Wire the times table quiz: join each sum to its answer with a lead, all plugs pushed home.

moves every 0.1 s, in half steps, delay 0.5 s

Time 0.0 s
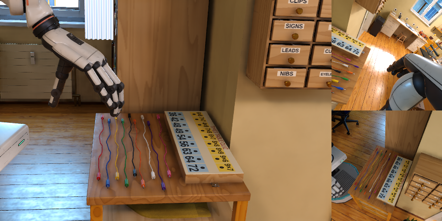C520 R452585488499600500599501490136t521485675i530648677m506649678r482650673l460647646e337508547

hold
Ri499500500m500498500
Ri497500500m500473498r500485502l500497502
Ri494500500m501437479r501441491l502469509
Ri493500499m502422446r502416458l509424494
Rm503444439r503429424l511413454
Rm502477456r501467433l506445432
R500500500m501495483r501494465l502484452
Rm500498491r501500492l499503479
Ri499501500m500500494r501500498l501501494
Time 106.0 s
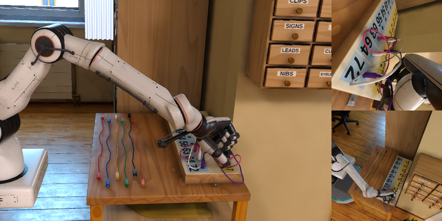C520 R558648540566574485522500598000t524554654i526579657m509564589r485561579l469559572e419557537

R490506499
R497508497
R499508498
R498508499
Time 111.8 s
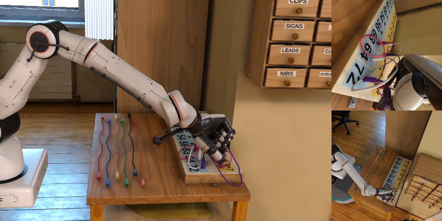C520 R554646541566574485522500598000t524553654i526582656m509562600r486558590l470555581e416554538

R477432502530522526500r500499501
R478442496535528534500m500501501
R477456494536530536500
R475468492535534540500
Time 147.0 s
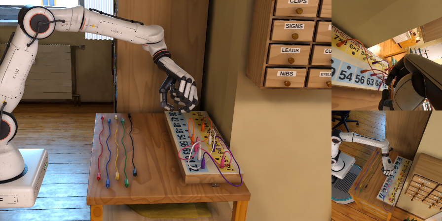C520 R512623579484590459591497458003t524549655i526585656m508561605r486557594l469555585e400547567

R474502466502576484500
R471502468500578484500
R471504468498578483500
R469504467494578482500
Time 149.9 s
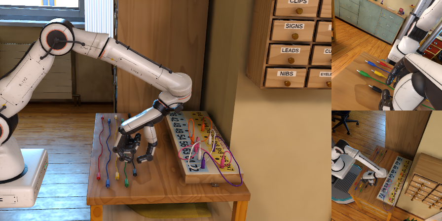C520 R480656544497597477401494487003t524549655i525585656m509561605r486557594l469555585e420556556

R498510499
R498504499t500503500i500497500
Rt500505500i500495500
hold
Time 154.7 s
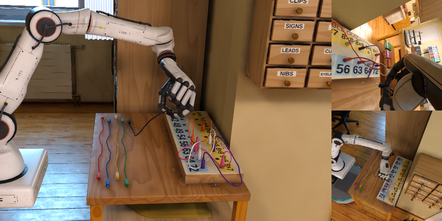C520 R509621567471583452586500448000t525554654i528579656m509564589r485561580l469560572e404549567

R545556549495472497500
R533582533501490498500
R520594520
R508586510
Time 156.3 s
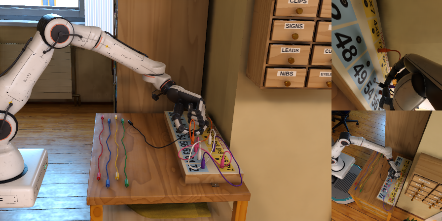C520 R530647588510570429599500514000t525554654i528579657m509564589r485561580l469560572e411555577

R500496500
R499494502
R499496504t503512494i500489494r500501499
R497498505t503508496i500493496l500500499
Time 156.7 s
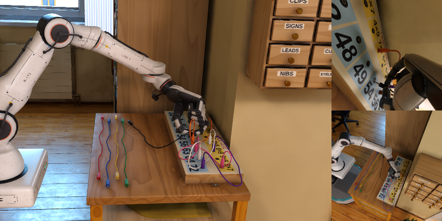C520 R530647588510570429599500515000t525554654i528579657m509564589r485561580l469560572e411555577

R497502505t502505498i500495498
R497504505
R497508503t502507496i501494497
R495506505t501509495i501492496
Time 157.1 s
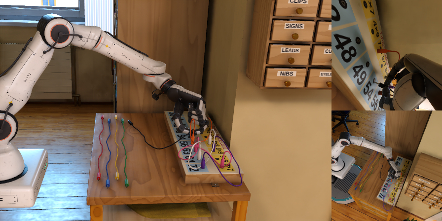C520 R530647589510570429599500515000t526554654i528579657m509564589r485561580l469560572e411555577

R494500509t501510495i501491496
R495494513t501512494i502490495l501500501
R494494517t501513493i502488494
R493496519i502489494
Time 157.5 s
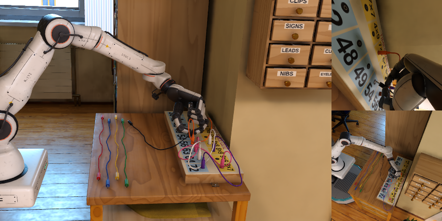C520 R530647590510570429599500514000t526554655i526579657m509564589r486561579l468560572e412556577

R494498521t501508496i501493496l501500500
R496500515t501506497i501495498
R495502503
R497504495
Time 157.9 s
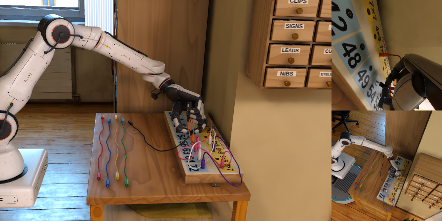C520 R529647593510570429599500514000t526554655i526579657m509564589r486561579l468560572e412556579

R499504496
R499504498t500508496i501493497
Rt501509496i502492496
Rt501511495i502491495
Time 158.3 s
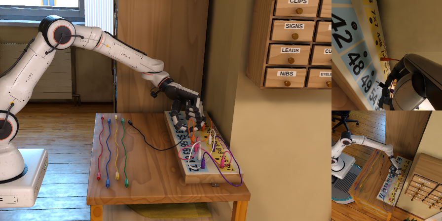C520 R528647597510570429599500514000t526554654i526579657m509564589r486561579l469560572e412557580

Rt501512494i502489494
Rt502513493i502488493
Ri502487493
R499494496t502514493
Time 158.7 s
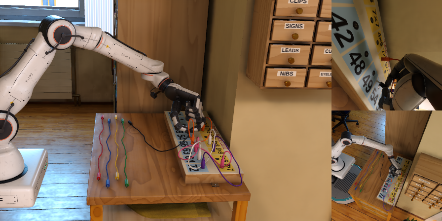C520 R528648597510570429599500514000t526553655i526579657m509564589r486561579l469560572e412557580

R503484490
R505480483496496499500t501512494i502489494
R507486473492486498500t500508496i501493496
R507496467488480497500t500507497i501494497
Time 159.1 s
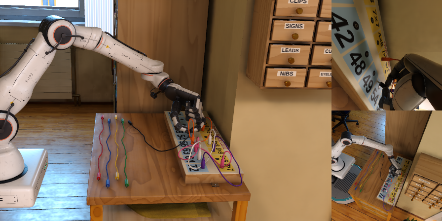C520 R528648597510570429599500514000t526554655i526579657m509564589r486561579l469560572e412557580

R507500465486480496500t500508496i501493496
R506504470490486497500t501510495i502491495
R503514482497494497500t501509496i502492496
R500516492t501506497i501495497
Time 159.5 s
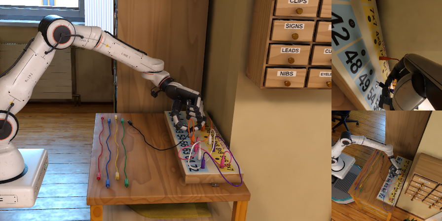C520 R529646595511569428599500516000t526554655i526579657m509564589r486561579l469560572e411556579

R499510496500498500500t501507497i501494497
Rt501508496i501492496
Rt502509495i502490495
Rt502511495i502489494
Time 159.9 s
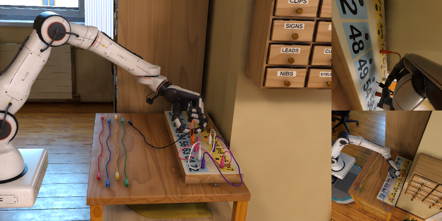C520 R532646588522562425596500529000t526554655i526579657m509564589r486561579l469560572e409553576

Rt502512494i502488493
Rt502513493i502487492
hold
R498498499i503487493
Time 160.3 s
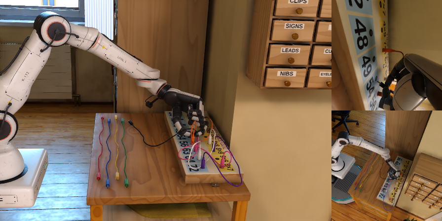C520 R532648587524562425595500530000t525554654i526580657m509564589r486561579l469560572e409553575

R499496502
R498496508
R493498513
R493500513
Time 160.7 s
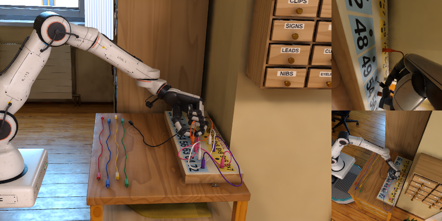C520 R532648587524562425595500530000t525554654i526580657m509564589r486561579l469560572e409553575

R496502509
R497506505
R495508503t502512495
R492504506t502509496i501489494
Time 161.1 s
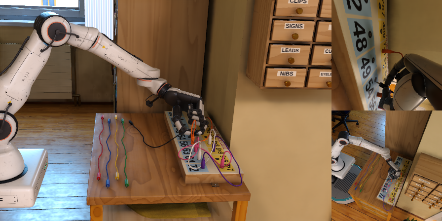C520 R532647589524562425595500530000t525554654i527580657m509564589r486561579l469560572e409554576

R491498512t502510495i501488493
R490496516t503512494i501487492
R489496520t503513494
R488498522i503487493
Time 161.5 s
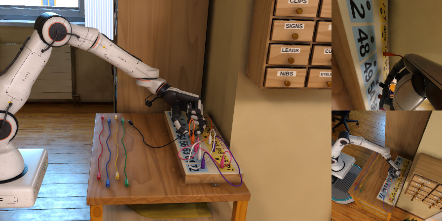C520 R531648591524562425595500530000t525554654i527580657m509564589r486561579l469560572e409554577

R490502522
R493504513
R494506500
R497506495
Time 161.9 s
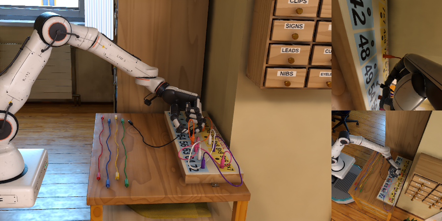C520 R530647593524562425595499530000t524554654i526579657m509564589r486561579l469560572e409554577

R497506497
R498504499
hold
R497502497
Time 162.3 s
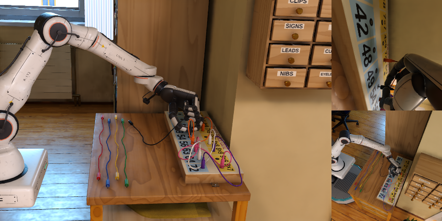C520 R529647597524562425595500530000t525554655i527580657m509564589r486561579l469560572e409555579

hold
hold
R499504498t503511494i501488493
R499508498t501505498i500495498
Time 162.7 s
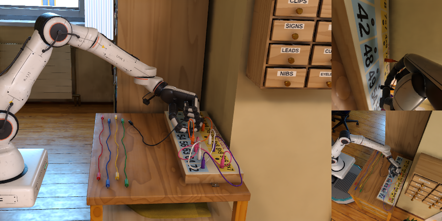C520 R529648597524562425595500530000t525554655i527580657m509564589r486561579l469560572e409555579

R499506498t501500500i501500500
R499502498t501499500i501501500
Rt500498500i500502500
R499496498t500497500i500503500
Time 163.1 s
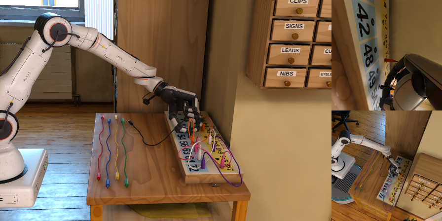C520 R529648597524562425595500530000t525554655i527580657m509564589r486561579l469560572e409555579

R499492498t500497500i500503500
R499490498t500498500i500502500m500499505r500498503l501498503
R500476494i499501500m500499508r500498505l500499505
R503464490t500504500i499497500m500498516r500496514l501496512
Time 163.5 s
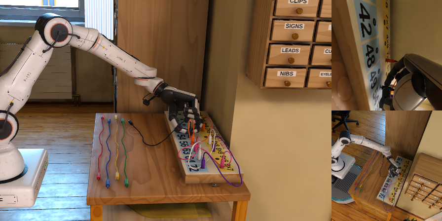C520 R529649597524562425595500530000t525553655i527580657m509564589r486561579l469560572e409555580

R502470492t500506500i499494500
R499488496
Rt500504500i501494499
R499498498t500499500i500498499
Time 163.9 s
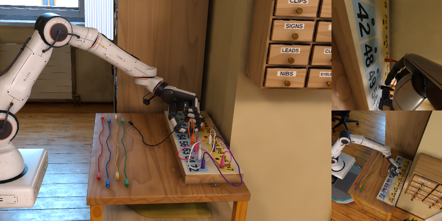C520 R529648597524562425595500530002t525550655i527584657m509563591r486560581l469559574e409555579

R499500498t500505497i501493496m499500498r500500498l501500498
R499504498t501510495i502489494m500499495r500500496l501501496
R496512499t501510495r500500496
R494522498t501511494i502489494m500500495r500500496l501501496
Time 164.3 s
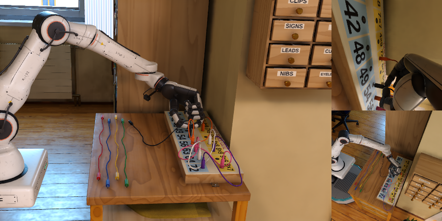C520 R529643596524562425595500530000t525555655i526579658m509561605r486557593l470555584e408553578

R493528494t502513493i503487493m500500495r500500496l501501497
R494530490t502514493i503486493r500501496l501501497
R494526492m500500496r500501496l500501497
R493530494m500500496r500501496l500501497
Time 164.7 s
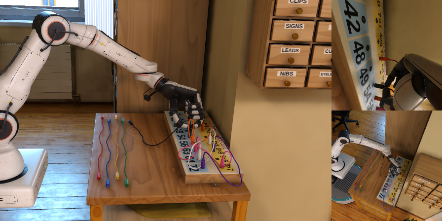C520 R530644596524562425595499530000t524555655i526578657m509561601r486557590l470556581e408554578

Rm500500496r500501496l500501497
R491532496m500501496r500501496l500501497
R489532493
R489530493m500502498r499502498l500501498
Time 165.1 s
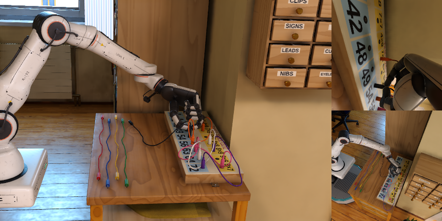C520 R530645596525562426595498530000t525556654i527578657m509561596r486558585l470557577e408554578

R495522497
R498514499m500502498r499502499
R498512499
hold
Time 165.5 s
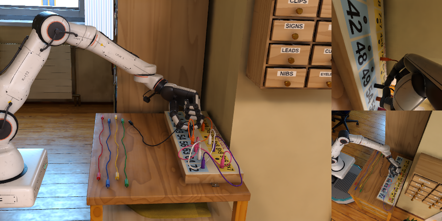C520 R529645596525562426595497530000t525556654i527578657m509562591r486558581l469559574e408554578

hold
R499508498499500502500t501511494i501488493m500499501r500500501l501499501
R499504498t500504497i500496496m500498507r500499502l500500503
R499502498500500500500t500496500i499504499m500498514r500497509l502496507
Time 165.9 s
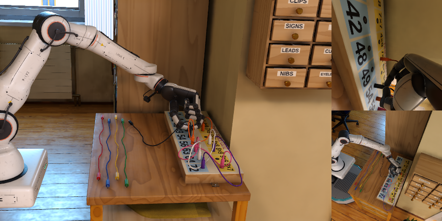C520 R530645596524562426595498530000t525556654i527578657m509564589r486560580l469560572e408554578

R498498499t500493500i499507500r500497512l501497510
R495484511t501492501i499508501
R492468525i499504501m499500503r500500506l500499505
R487448536504500501500t500499500m499500503
R481428543508500502500
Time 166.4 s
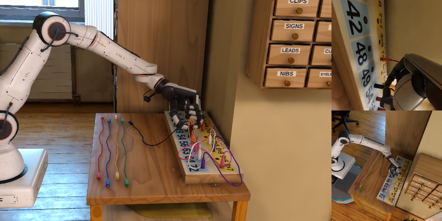C520 R530645596524562426595499530000t524556654i526577656m509562593r486560581l469559574e408554578

R474408543515498506500
R462408544524496510500m500500501
R438438540537496516500
R420474539545494518500
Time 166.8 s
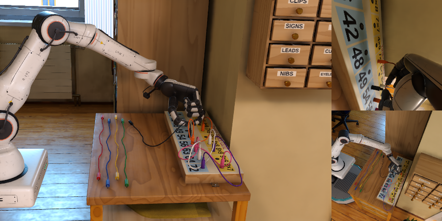C520 R528639601524563426595499530004t525548654i525585657m509562604r486557594l470555584e406553579

R430494529541494517500
R447500521535496515500
R457504516533498515500i501499500
R457504514533498517500
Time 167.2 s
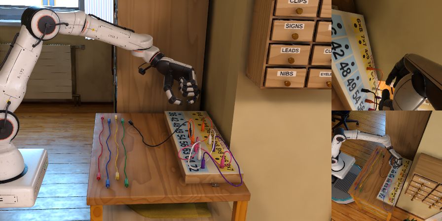C520 R521623611522574436595500532003t524549654i525585657m509561605r486557594l470555584e400549576

R457504514531496516500
R457504514529496514500i499500500
R457506514529496514500
R457508516531496516500
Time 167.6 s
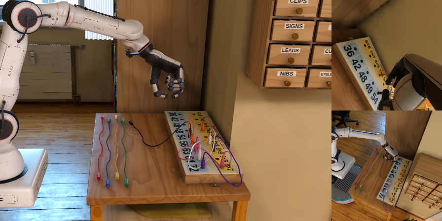C520 R507623618515590460593501536003t524549654i525585657m509561605r486557594l470555584e389543567

R457514516529498516500
R459522516526498513500
R459526516524498512500
R457532516522498512500
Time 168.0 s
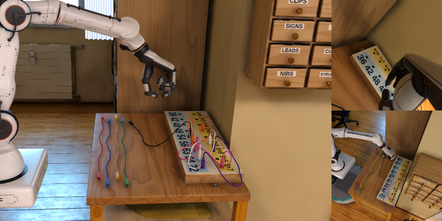C520 R497625623505598481592503540003t524549654i526585657m509562606r486557594l470555584e383541561

R447552521524498512500
R439576528521498514500
R446588523514498510500i501500500
R463586515507500504500
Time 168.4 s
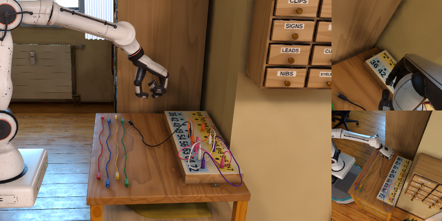C520 R487628629496600500590504543003t524549654i525585657m509562606r486557594l470555584e378540557

R475574508
R485556502i499500499
R492528500
hold
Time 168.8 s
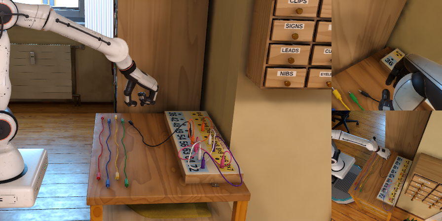C520 R475641635487598514589506545003t524549654i525585657m509562606r486557594l470555584e375539555

R499500498
hold
hold
hold
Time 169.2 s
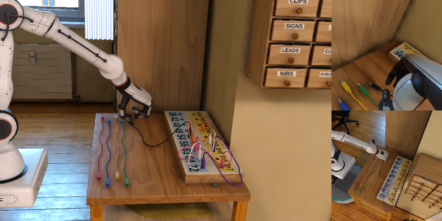C520 R471655637485598516589506546003t524549654i526585657m509562606r486557594l470555584e378540557

R498500501
R497500510500502500500
R496504515500504500500i500499500
R495512517500504500500
R496518515501504498500i501500500m499500500
R497520512
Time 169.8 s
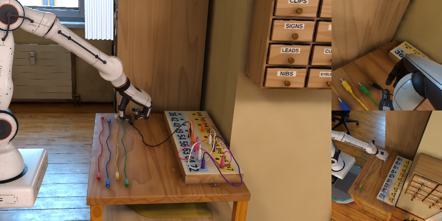C520 R470656637486598516589506545003t524549654i525585656m509562606r486557594l470555584e379540558

R497516503
R498510499
R498508499
R499506498
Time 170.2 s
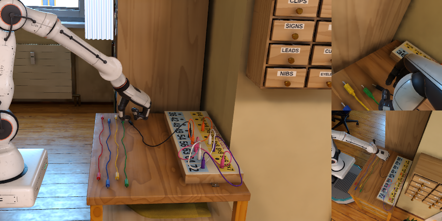C520 R470658641486598516590506543003t524549654i525585656m509562606r486557594l470555584e380540559

Rt500504500i500496500
R501498498i499496500m501500500
Rt500504500i499496500
Rt500503500i500495500
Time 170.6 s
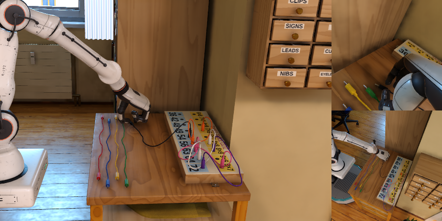C520 R469662642487598517590505543003t524549654i526585656m508562606r486557594l470555584e382541561

Rt500503500i501495500m499501500
Rt500498500i501500500
Rt501502498i501497498m500500499r500500499l500501499
Rt501506496i501494496m501500496r500500496l501501497
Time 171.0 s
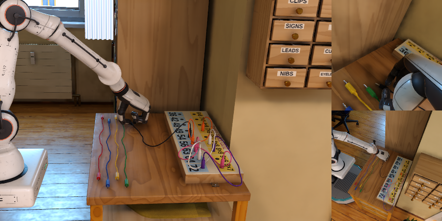C520 R470662642487598517590505543000t524552654i526582656m508561605r486557594l470555584e382541561

Rt501511496i501489495m501500495l501501496
R499500498t501511496m500500495r500500496l501501496
R499502498m500500495r500500496l501501496
Rm500500496r500500496
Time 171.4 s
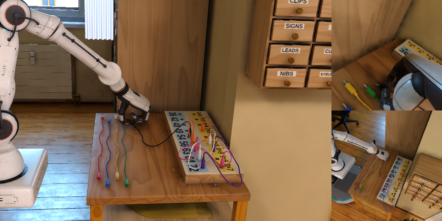C520 R470662642487598517590505543000t524552655i527580657m508562605r486557594l470555584e382541561

Rm500500496r500501496l500501497
Rm500500496r500501496l500501497
hold
Rt501510495i502490494m500500496r500501496l500501497
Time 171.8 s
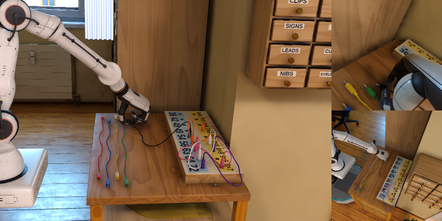C520 R469662642487598517590505543000t524552655i526579657m509562600r486557589l470557580e382541561

hold
Rm500501497r500501497l500501497
Rm500502498r499502498
hold
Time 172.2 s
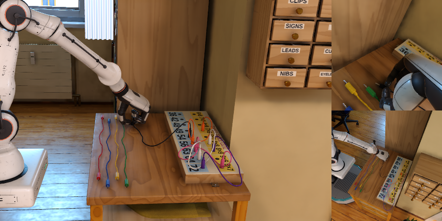C520 R469662642487598517590505543000t524553655i526579657m509562594r486558584l470558576e382541561

R501488498t501513494i502488493m500501499r499502499
R501470498t502513493
R507446489
R517428475496502499500
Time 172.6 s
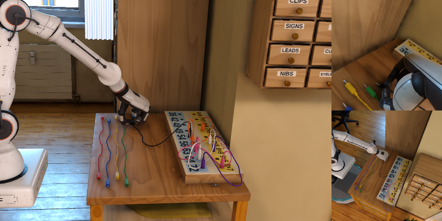C520 R469662642487598517590505543000t524553655i526579657m509563590r486559581l469559573e382541561

R528420462492504498500i503487493
R537416454491504496500
R542414449489504495500
R543414447485504494500
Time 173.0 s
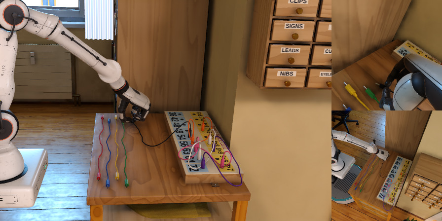C520 R470658642487598517590505542000t524553655i526579657m509564589r485561579l469559572e381540560

R543420445481504493500
R549428440479506493500
R554442434476508490500
R558460428472510489500
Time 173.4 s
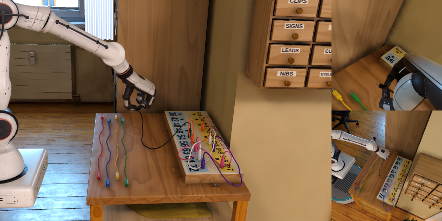C520 R477641633490599513592504540000t525553655i527579657m509564589r485561579l469559572e375539555

R563478425468510490500
R566490422466510489500
R566498422466512489500
R563502425466512489500
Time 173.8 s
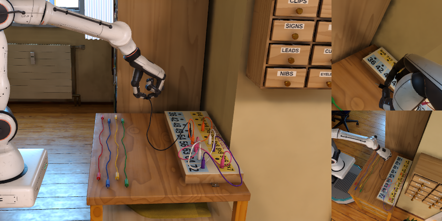C520 R487625621496600500594504535000t525553655i528579657m509564589r485561579l469559572e373539554

R566504422464510489500
R566502422466510489500
R566502422468510490500
R568502422471508492500
